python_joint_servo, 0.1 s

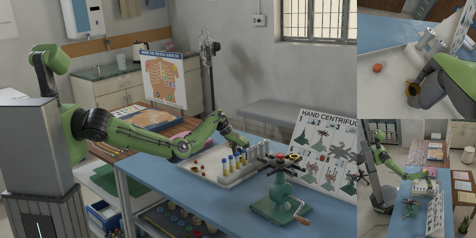R joints 37 46 62 -95 72, 490 -632 21, 0 0 -100, -16 -99 0, 16, tips 15 25 125, 15 69 126, 6 44 74, -10 40 66. Torso joints 597. Base. Camera -1058 -877 791, 89 31 -33, 29 -95 -10
arm.servo_j([0.639, 0.794, 1.074, -1.659, 1.254])
arm.gripper.move(0.016)
arm.move_thumb(0.015, 0.025, 0.125)
arm.move_index(0.015, 0.069, 0.126)
arm.move_middle(0.006, 0.044, 0.074)
arm.move_ring(-0.010, 0.040, 0.066)
torso.move(0.597)
base.move(0.000, 0.000, 0.000)

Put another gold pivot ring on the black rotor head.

arm.servo_j([0.639, 0.794, 1.076, -1.660, 1.254])
arm.gripper.move(0.000)
arm.move_thumb(0.016, 0.036, 0.122)
arm.move_index(0.017, 0.058, 0.123)
arm.move_middle(0.006, 0.044, 0.071)
arm.move_ring(-0.010, 0.040, 0.063)
